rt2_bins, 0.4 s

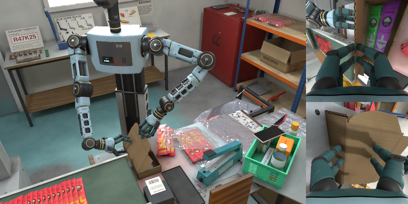R 340 86 82, -46 80 -39, -38 22 90, 70, tips 19 -43 131, 19 43 131, -19 43 131, -19 -43 131. L 341 191 182, 39 -56 -73, -42 60 -68, 0, tips 18 5 130, 19 -8 130, -19 -8 130, -19 5 130. Base. Camera 1362 506 1114, -81 -19 -56, -20 98 -5

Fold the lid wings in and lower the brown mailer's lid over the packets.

0 128 128 128 128 128 128 96 128 128 128 128 128 128 128 128 128 128 128 128 128 128 128 128 128 128 230 128 150 137 128 93 150 128 92 151 128 161 148 128 128 128
